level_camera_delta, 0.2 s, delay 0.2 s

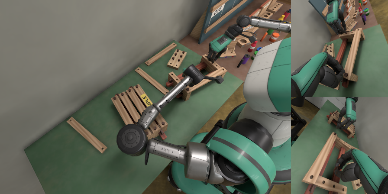R 353 679 652, 0 100 2, -91 1 -42, 7, tips 15 38 124, 24 59 125, 6 60 125, -10 42 57, -22 41 51. L 197 675 482, 0 100 0, -26 0 -97, 0, tips 15 -39 120, 23 -46 124, 5 -47 124, -10 -41 59, -21 -41 53. Base. Camera 828, -5 85 52, 100 6 0

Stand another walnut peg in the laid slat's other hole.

R564503471499477499493t501510497i499494498m500496498r500501500l500501499 L500500500500500500500t502485493i498507496m500506496r500498498l500499498 B500500500
